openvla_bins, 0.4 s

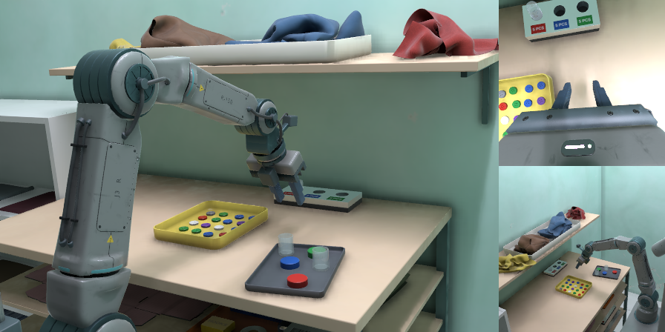R 87 67 1267, 34 73 60, 81 9 -58, 41. Base. Camera 451, -6 -97 -24

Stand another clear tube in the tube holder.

119 153 61 129 140 132 96 128 128 128
